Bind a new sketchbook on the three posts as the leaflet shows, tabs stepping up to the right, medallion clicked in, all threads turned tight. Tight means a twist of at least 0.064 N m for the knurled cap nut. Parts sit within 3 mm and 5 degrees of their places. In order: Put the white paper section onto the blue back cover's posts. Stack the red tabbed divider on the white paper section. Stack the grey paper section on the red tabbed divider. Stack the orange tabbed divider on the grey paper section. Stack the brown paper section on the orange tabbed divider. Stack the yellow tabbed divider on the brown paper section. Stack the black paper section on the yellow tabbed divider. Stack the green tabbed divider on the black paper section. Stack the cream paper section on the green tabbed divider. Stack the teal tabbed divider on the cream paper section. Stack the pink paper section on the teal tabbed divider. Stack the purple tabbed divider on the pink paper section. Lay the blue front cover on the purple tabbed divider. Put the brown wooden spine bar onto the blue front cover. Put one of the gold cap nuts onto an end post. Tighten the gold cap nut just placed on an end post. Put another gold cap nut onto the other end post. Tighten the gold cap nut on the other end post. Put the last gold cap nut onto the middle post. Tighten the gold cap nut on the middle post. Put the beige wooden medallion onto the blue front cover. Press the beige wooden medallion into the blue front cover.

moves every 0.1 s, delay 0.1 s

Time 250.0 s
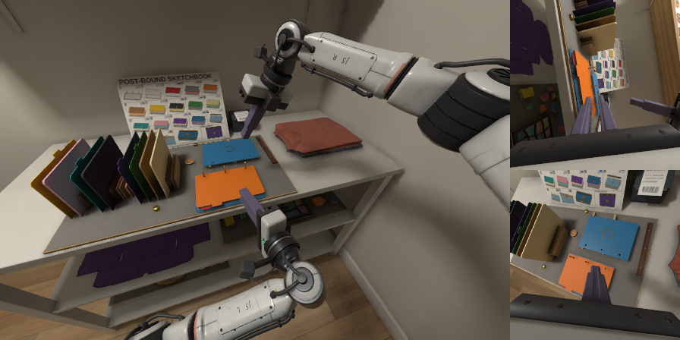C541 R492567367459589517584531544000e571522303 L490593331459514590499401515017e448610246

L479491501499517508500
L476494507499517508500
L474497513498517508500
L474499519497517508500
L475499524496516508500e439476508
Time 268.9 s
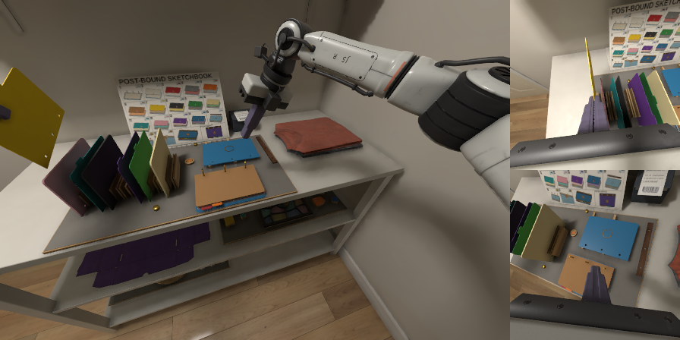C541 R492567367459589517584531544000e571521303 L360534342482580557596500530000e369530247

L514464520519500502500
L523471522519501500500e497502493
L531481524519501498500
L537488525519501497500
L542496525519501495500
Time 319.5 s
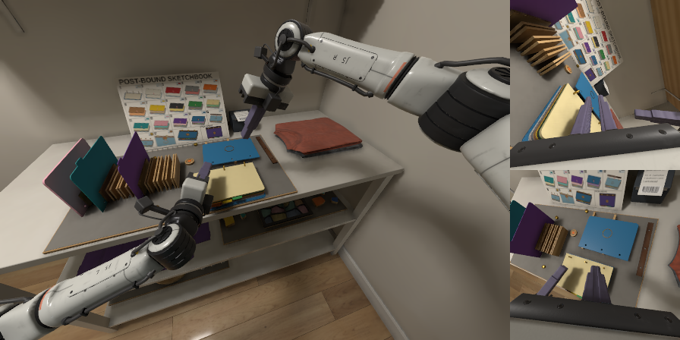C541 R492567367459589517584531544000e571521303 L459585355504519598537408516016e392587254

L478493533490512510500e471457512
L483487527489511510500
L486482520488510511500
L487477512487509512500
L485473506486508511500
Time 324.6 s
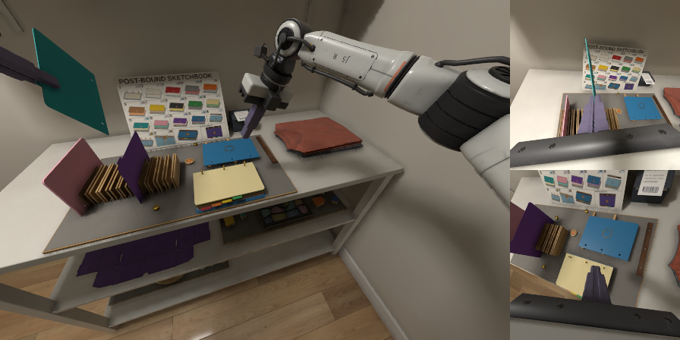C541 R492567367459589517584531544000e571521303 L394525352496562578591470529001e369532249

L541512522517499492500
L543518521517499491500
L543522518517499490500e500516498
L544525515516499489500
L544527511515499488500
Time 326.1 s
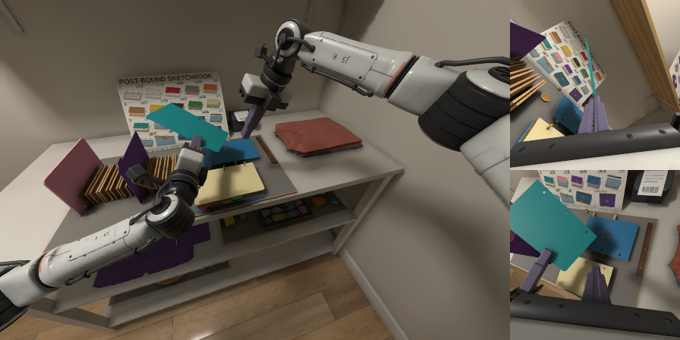C541 R492567367459589517584531544000e571521303 L462568358487499599541409505001e402586265

L538524479503487486500e564532506
L538522478502487487500e566526501
L537520478500487487500e569527489
L532518480499488486500e570525478
L528517481498488486500e566519474
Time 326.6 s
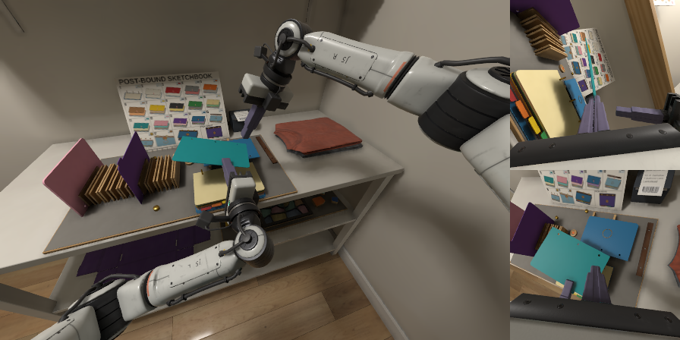C541 R491567367459589517584531544000e571521303 L481580347463503593514401509001e439602262

L522516484498488487500e558509477
L516515488498489488500e544502484
L508514494498494493500
L502512498
L500509500
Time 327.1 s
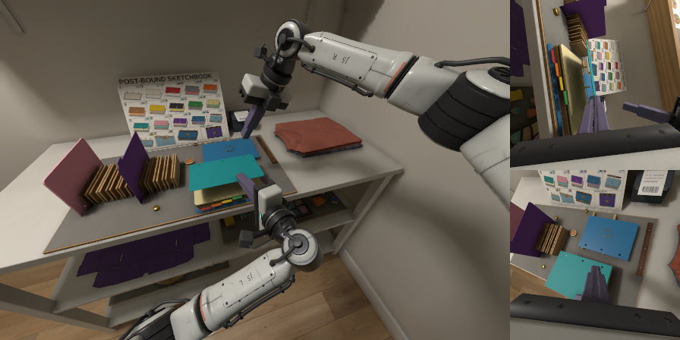C541 R491567367459589517584531544000e571521303 L488587341451514586496401513001e458605254

L500506500
L500503500
L500502500500500500500
hold
hold
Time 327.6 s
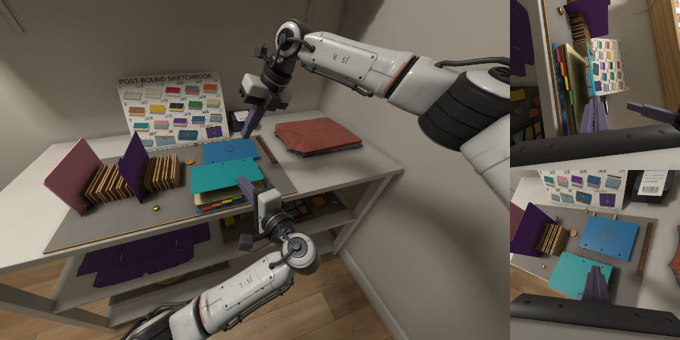C541 R492567367459589517584531544000e571521303 L489589341451514586496401514001e457605253

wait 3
L501501501
L501503501
L501503501
L500503500
L500502499
L500502499
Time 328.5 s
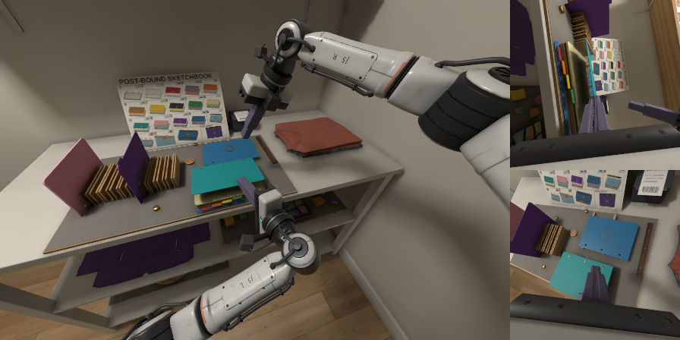C541 R492567367459589517584531544000e571521303 L489591341451514586496401513001e457605253

L500501499
L500501499
L500501500
L500502501
L500504501
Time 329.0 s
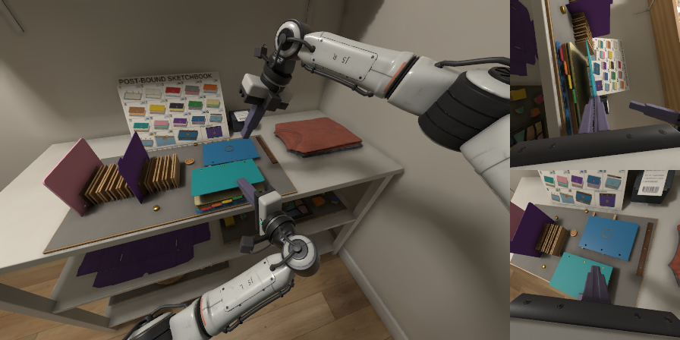C541 R492567367459589517584531544000e571521303 L489591341451514586496401513001e457605253

L500505501
L500504500
hold
hold
hold
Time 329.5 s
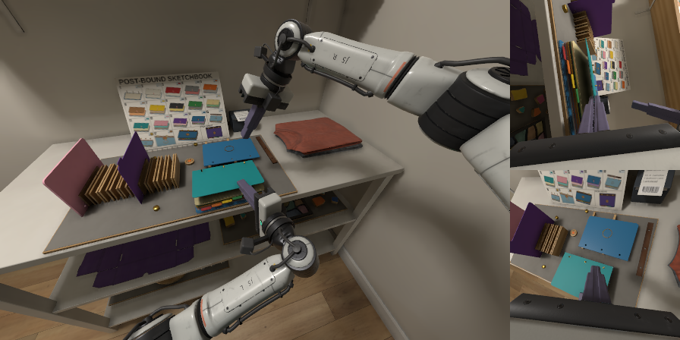C541 R492567367459589517584531544000e571521303 L489593341451514586496401513001e457606252

L500501500
L500503500500500500515
L500503500
hold
hold
hold
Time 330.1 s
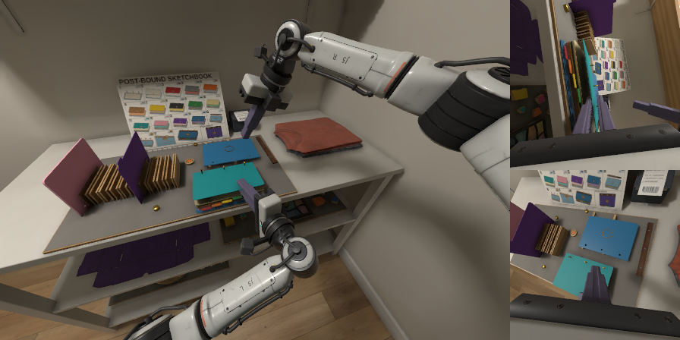C541 R492567367459589517584531544000e571521303 L489594341451514586496401513016e457606252

hold
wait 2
L503499494e499498505
L507499488e500498504
L509499483e501498503
L510499480e502498503
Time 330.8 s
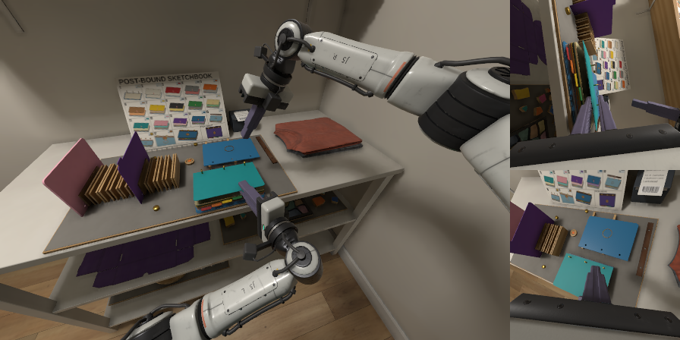C541 R492567367459589517584531544000e571521303 L491594337451514586496401513016e457605253

L509499481e503498502
L506497483e502498502
L501492488e500498503
L496489494501501500500e496500502
L492486500502506503500e484507495
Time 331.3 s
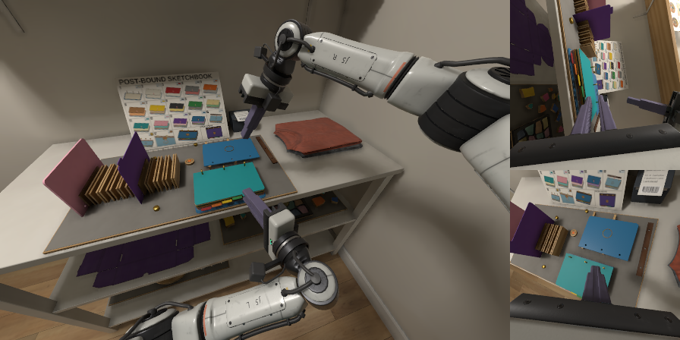C541 R491567367459589517584531544000e571521303 L493591329452513587496401513016e456605255

L489485505503512507500e468509493
L485486511504516509500
L482487517504517509500
L479488523502516509500
L476488528501516509500
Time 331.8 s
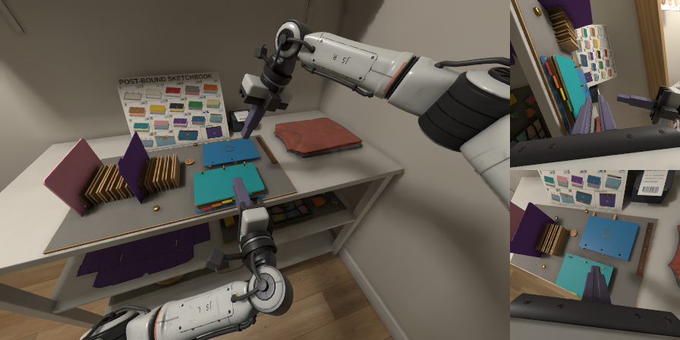C541 R492567367459589517584531544000e571521303 L485584336476503597514401507016e431606254

L474487532500517509500e436478510
L473487535498517509500e436470511
L473485537496516510500e441464510
L472483537495515511500e447458508
L472482535494514511500e452453507
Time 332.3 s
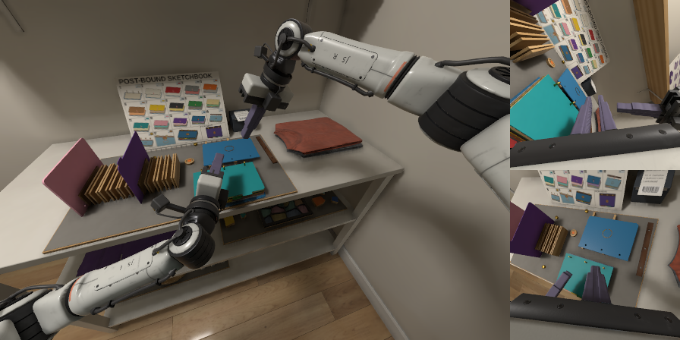C541 R492567367459589517584531544000e571521303 L470575355506506600534406504016e399589259

L472484533492512511500e459451506
L471486528491511513500e465451504
L470487523490510514500e471451502
L469487516489507513500e475451500
L468485510488506513500e481454499
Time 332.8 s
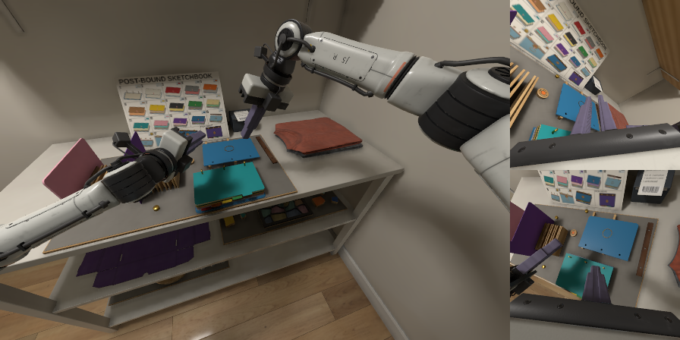C541 R492567367459589517584531544000e571521303 L454567370521526594556418510016e381562261

L465485503487505514500e483458495
L461484497486504513500
L458485490485503512500
L456486485485503511500
L454489481484504511500
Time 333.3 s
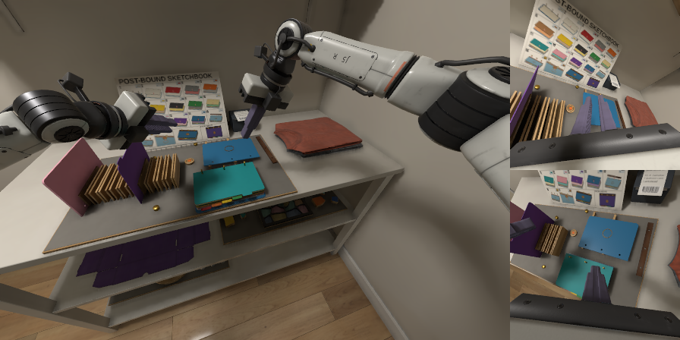C541 R492567367459589517584531544000e571521303 L431558367518553583575438524016e373543256

L453492478484504511500
L452495475484504510500
L452499473483504510500
L452503472483504510500e497487492
L451506471483504509500
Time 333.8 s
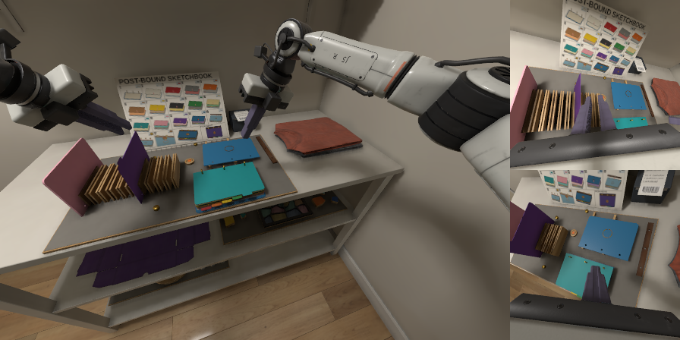C541 R491567367459589517584531544000e571521303 L405556353511578561587462533016e369535250

L451507471484504509500
L452508471484504509500
L453510471483504510500
L455511473483504510500
L461510476483504510500
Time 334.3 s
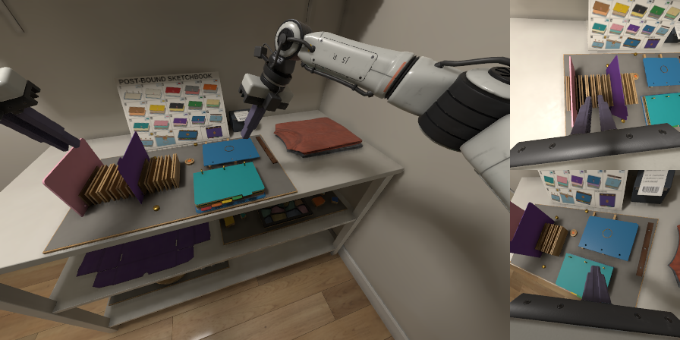C541 R492567367459589517584531544000e571521303 L379560337501594534594487532016e369532248

L469508480484504509500
L482505489490502506500
L494502497
hold
hold
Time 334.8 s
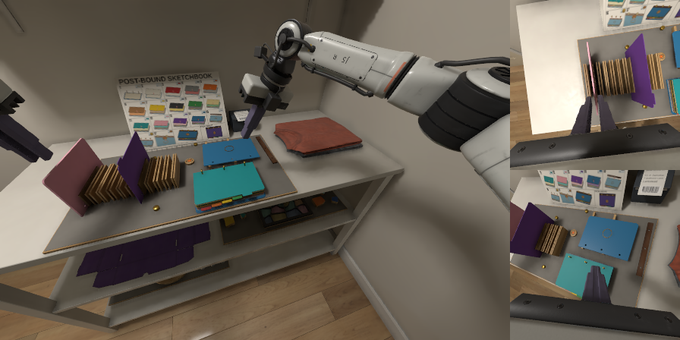C541 R492567367459589517584531544000e571521303 L371562331494598520595499530016e370531251

hold
L498516508
L496531515
L495535514e500506501
L497528508e499506499
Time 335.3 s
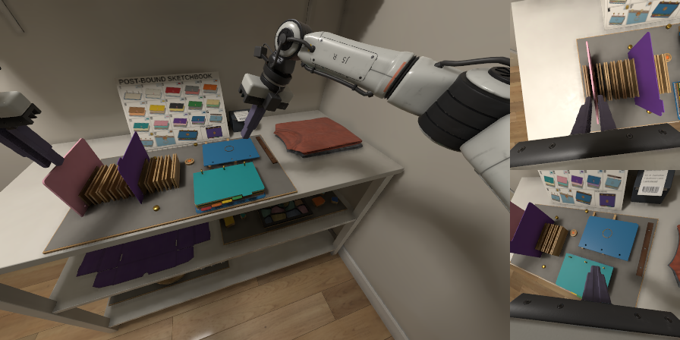C541 R491568367459589517584531544000e571521302 L369573336494598520595500530016e371534252

L499516503e499506499
Le499503498
hold
L500499500500500500484
hold
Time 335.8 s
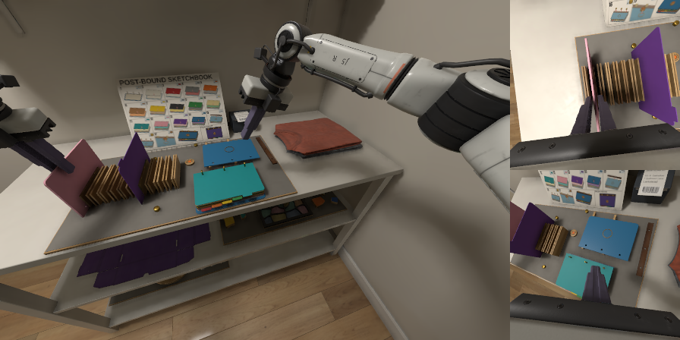C541 R491568367459589517584531544000e571522303 L369578337494598520595500530016e370536252

hold
hold
hold
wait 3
L500489500501500501500
L500477501503500501500
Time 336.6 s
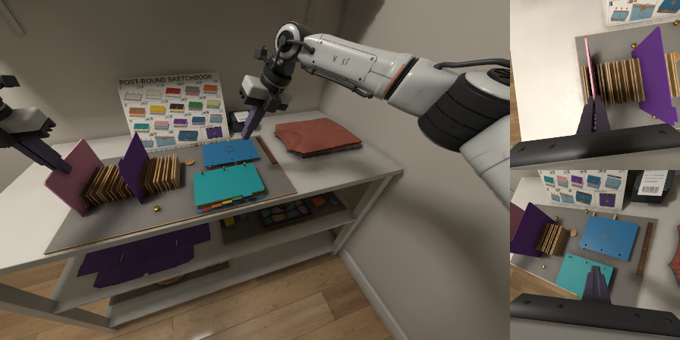C541 R492568367459589517584531544000e571522303 L369577337494598520595500530003e371535252

L500463502507500502500
L500455503510500502500
L503449505514498500500
L507447508517497497500
L512448510518497495500
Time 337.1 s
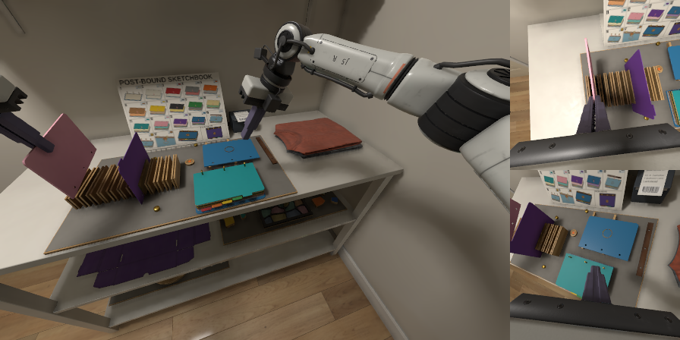C541 R492568367459589517584531544000e571522303 L370555339491592537595496531003e369531249

L517451513518497495500e498492492
L522455516518497495500
L527459518518497494500
L532468521518497494500
L537478525518498494500
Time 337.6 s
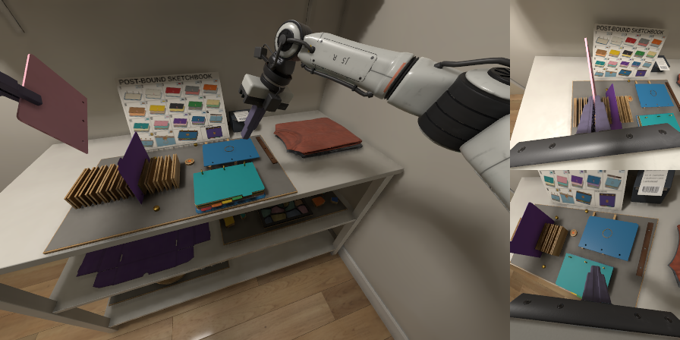C541 R492568367459589517584531544000e571521303 L381529347497575566591476532003e369528248

L541490529518498493500
L544500530518499493500
L545509529518499493500
L545514526518499493500e500514502
L545518523518499492500e501515504
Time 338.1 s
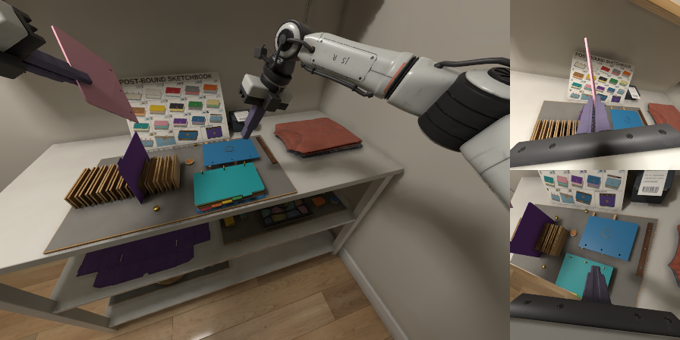C541 R492568367459589517584531544000e571521303 L405528363501549587586455524003e369534250

L545520518517499491500
L546522513516500490500
L546522509515500489500
L545524504514499488500
L543526500513498486500
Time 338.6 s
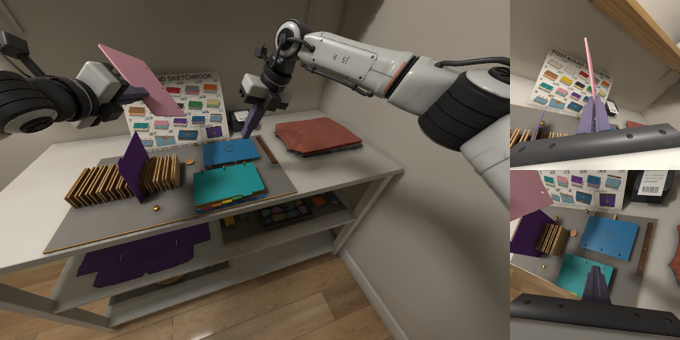C541 R492567367459589517584531544000e571521303 L430539371506520598575435509003e374548256

L540528497512497485500e520539517
L538530494510495485500
L536532491509493486500
L534533488508491486500
L533532484507489486500
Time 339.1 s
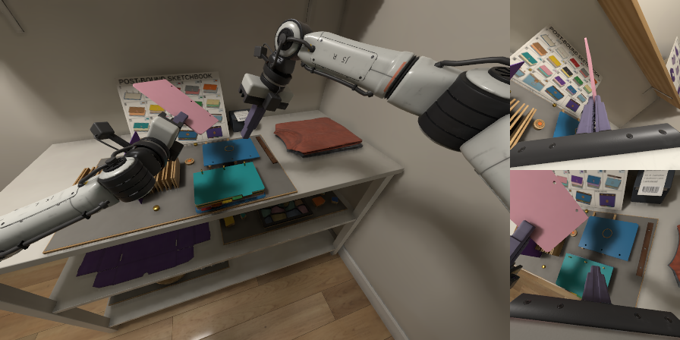C541 R492567367459589517584531544000e571521303 L451556367498500600554416500003e390573265

L534531481505488486500e551542512
L535529478503488486500e555535510
L535527476502488487500e559532506
L536525474500487487500
L537523473499488486500e569531489
